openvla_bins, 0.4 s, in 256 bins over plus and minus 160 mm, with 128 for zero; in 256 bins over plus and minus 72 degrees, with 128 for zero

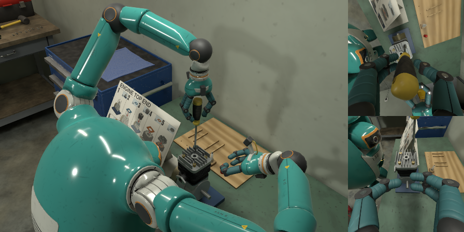R 169 149 1021, -59 10 80, 71 -41 57, 16, tips 0 -17 129, 12 16 130, -12 16 131. L 79 -5 1080, 1 80 61, 95 -20 24, 31, tips 0 25 145, 12 -24 146, -12 -24 146. Base. Camera 1017, 0 -80 -60

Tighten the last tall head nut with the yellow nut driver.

128 128 128 128 128 128 32 128 128 128 128 128 128 128 128 128 128 128 128 127 60 77 50 128 126 128 128 131 128 128 131 128 128 128 128
